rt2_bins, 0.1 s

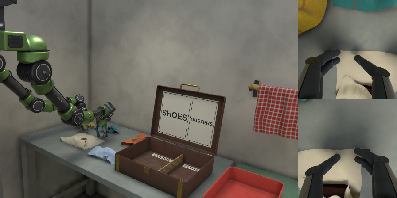R 665 -78 814, 0 0 -100, 0 -100 0, 34, tips 0 -26 146, 12 25 147, -12 25 147. L 667 107 814, 0 0 -100, 0 -100 0, 34, tips 0 26 145, 12 -25 146, -12 -25 147. Base. Camera -603 -1374 1532, 80 56 -23, 58 -81 5

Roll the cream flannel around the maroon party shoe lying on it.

0 128 128 126 129 128 128 186 128 128 128 128 128 128 128 128 128 128 128 126 128 128 128 186 128 128 128 128 128 128 128 128 128 128 128 128
